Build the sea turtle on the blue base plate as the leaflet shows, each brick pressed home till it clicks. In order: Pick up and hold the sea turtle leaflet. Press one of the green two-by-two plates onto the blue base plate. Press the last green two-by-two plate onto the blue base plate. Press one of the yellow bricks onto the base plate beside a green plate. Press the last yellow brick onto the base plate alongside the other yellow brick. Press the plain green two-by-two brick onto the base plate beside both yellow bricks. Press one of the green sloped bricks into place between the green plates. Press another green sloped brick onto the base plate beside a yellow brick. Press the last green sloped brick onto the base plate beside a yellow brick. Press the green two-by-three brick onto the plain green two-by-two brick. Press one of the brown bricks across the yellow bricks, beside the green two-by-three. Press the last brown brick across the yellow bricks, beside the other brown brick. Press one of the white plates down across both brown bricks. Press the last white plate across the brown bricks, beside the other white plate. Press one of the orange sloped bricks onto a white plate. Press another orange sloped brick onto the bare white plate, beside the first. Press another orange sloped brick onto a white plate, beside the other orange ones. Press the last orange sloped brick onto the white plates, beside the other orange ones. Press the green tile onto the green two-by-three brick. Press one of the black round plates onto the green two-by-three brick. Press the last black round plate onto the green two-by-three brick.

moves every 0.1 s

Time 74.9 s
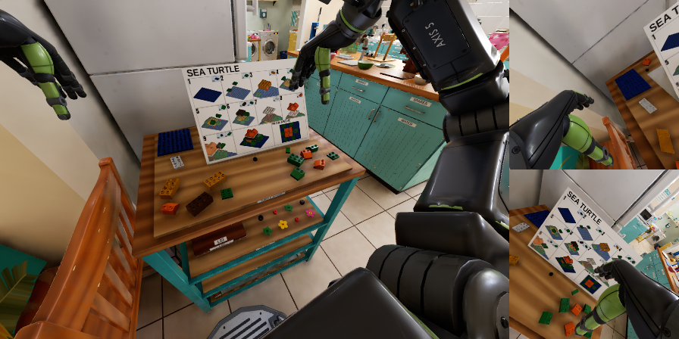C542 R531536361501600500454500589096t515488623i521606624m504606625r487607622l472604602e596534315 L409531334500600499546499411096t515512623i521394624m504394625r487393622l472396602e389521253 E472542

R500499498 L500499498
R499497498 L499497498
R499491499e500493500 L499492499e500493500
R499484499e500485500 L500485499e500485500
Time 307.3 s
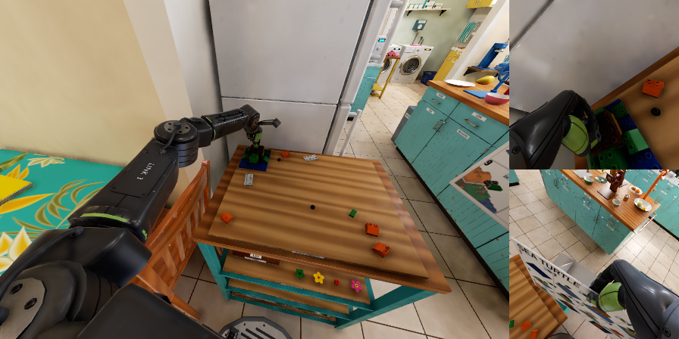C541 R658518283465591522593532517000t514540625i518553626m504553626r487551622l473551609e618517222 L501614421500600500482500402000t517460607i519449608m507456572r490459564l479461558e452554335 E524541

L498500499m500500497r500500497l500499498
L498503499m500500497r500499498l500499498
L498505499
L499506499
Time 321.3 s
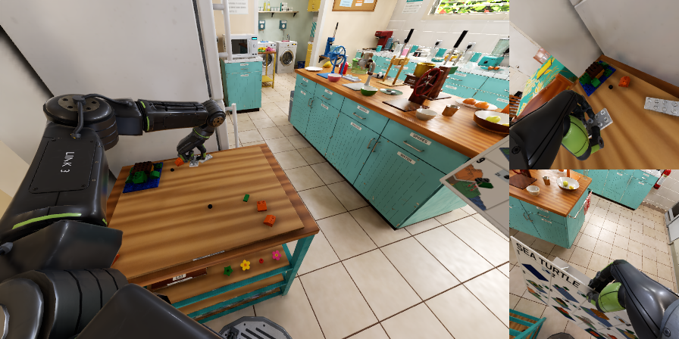C541 R658518283465591522593532517000t516541624i522554626m504553625r486551622l474550609e619518222 L436604381500600500600500509008t518470607i518438608m506456567r490459560l478460554e415537325 E524541

L446502502500496500500
Ri499485494 L447502502500496500500
L447502503500496500500
L447502503500496501500
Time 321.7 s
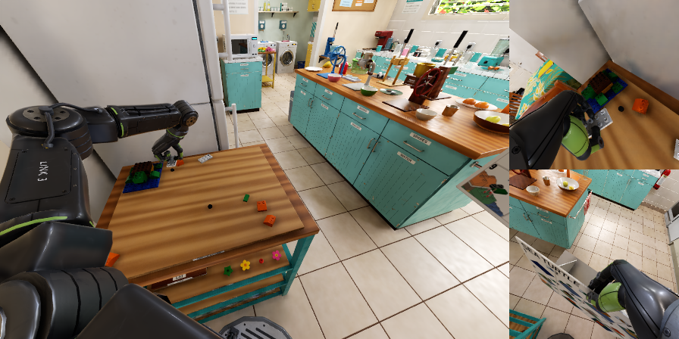C541 R658518283465591522593531517000t516541624i522554626m504553625r487550622l472550609e619518222 L413605383501600500599499515008t518470607i518438608m506456567r490459560l478460554e404540320 E524541

L447502502500496501500
L447502502501496500500
Rt498519493i498486495m500498500l503499499 L447502503501496500500
Rt499519493r501496498l500499500 L449502503500496500500
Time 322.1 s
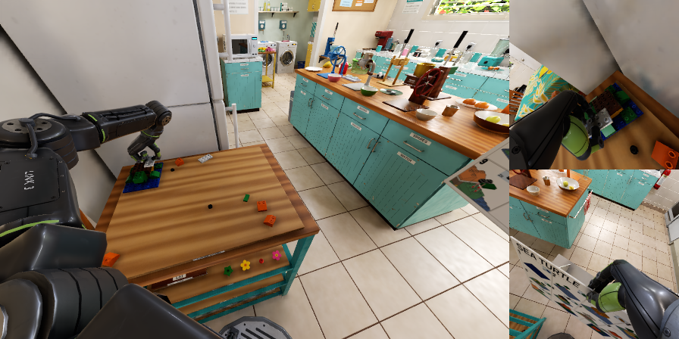C541 R658518283465591522593532517000t516541624i522554626m504553625r486551622l472550609e619518222 L393607384501600500598499520008t518470607i518438608m506456567r490459560l478460554e398544315 E524541

L456503502500496500500e497510498
Rt499520492m500498499l499501500 L466504501t500498498e498510500
Rl500499500 L479507500501499501500i501504499m500500499
L491507499t499499498i500503499
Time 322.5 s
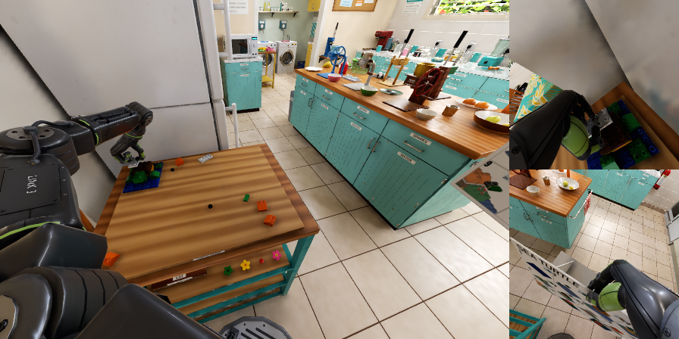C541 R658518283465591522593531517000t516540625i522553626m504553626r487550622l473549609e619518222 L375609385501600500597499524007t518469606i518438608m506456567r490459560l478460554e397547315 E524541

Rl500500501 L498504499t499499499m500500501
Rl502499500
Ri498486494l500500499 L500499499r500500501
hold
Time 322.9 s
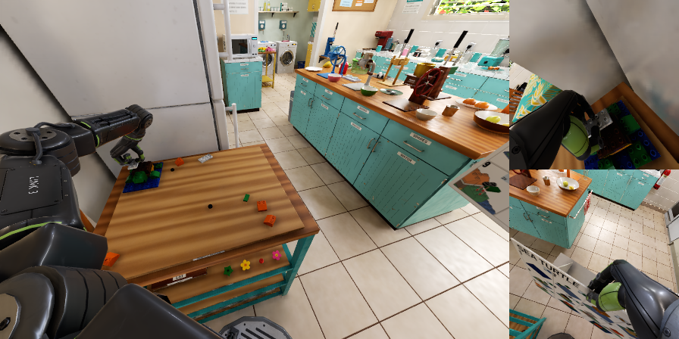C541 R658518283465591522593532517000t516540625i522554626m504553626r487550622l474548609e619518223 L374610385500600500597500525007t517469606i518438608m506456568r490459560l478460554e397548315 E524541

hold
hold
L501499499
L502499499
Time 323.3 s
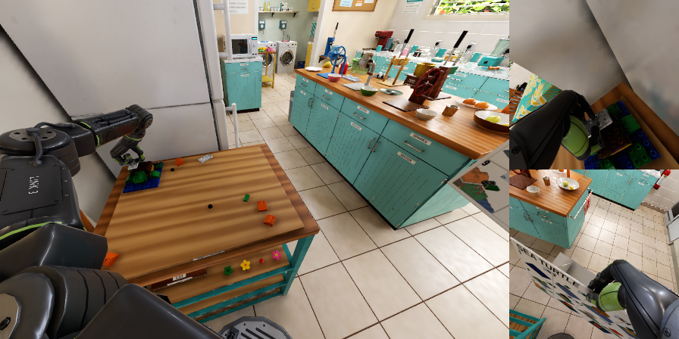C541 R658518283465591522593531517000t516540625i522554626m504553626r487550622l473549608e619518222 L374610385500600500597500525007t517469606i518438608m506456568r490459560l478460554e397548315 E524541

hold
hold
hold
L500502499499500504500
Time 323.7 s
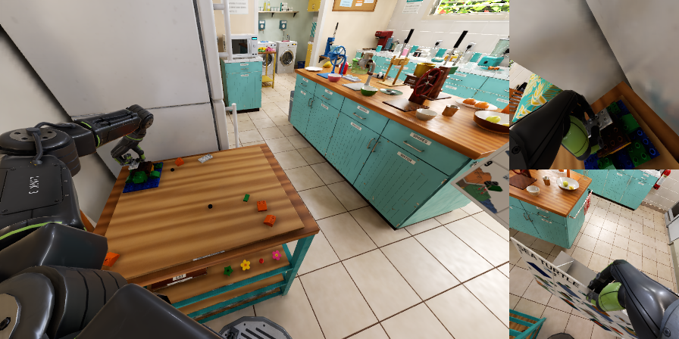C541 R658518283465591522593532517000t516540625i522554626m504553626r487550622l473549608e619518223 L375610385500600500597500525007t517469606i518438608m506456568r490459560l478460554e397548315 E524541

L501505500499501507500
L501506500499501505500
L500506499
L499504499
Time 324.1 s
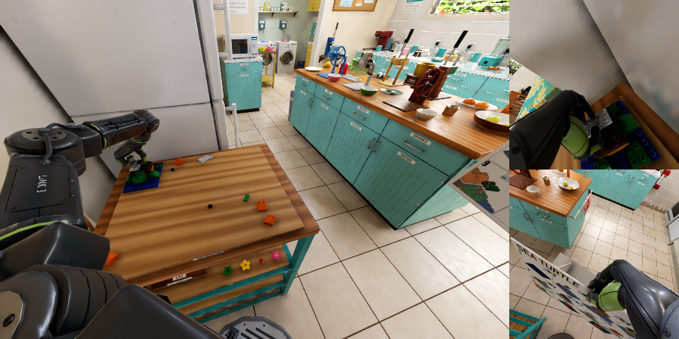C541 R658518283465591522593532517000t516540625i522554626m504553626r487550622l473549608e619518222 L375613385493600499597507524007t517469606i518438608m506456568r490459560l478460554e398549317 E524541

L499502499
hold
L500501499
hold
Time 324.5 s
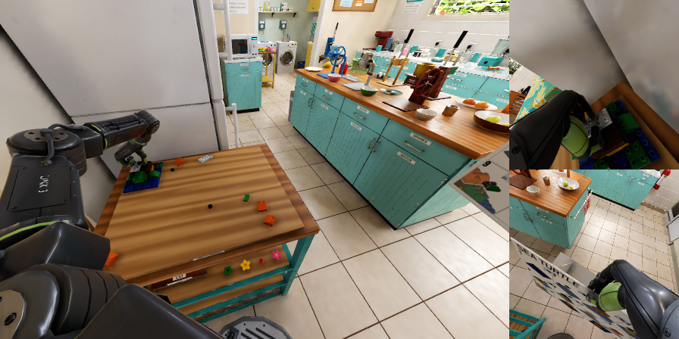C541 R658518283465591522593532517000t516540625i522554626m504553626r487550622l473549608e619518223 L375614386493600499597507524007t517469606i518438608m506456568r490459560l478460554e399549317 E524541

hold
Li501504498
Rt498519492i498485494l500501501 Lt500499499m500500499r500500499
Lt501498499i501505498m500500498r500499498l500500499
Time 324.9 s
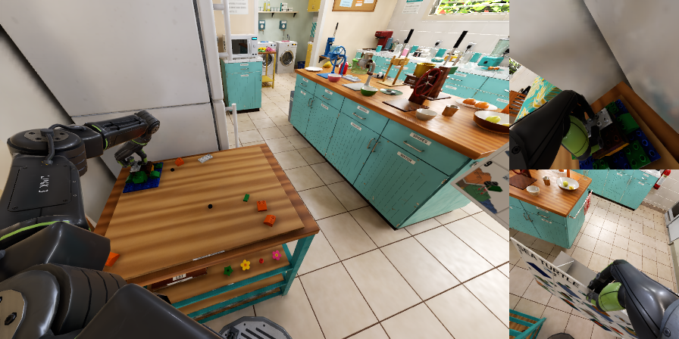C541 R658518283465591522593532517000t516540625i522554626m504553626r487550622l473549608e619518223 L375614386493600499597507524007t517469606i518438608m506456568r490459560l478460554e399549317 E524541

L499503499t501497499m500500497
L499506499i501506498r500499498l500499498
L499509499m500499498r500499498
L499511499m500499498l500499498
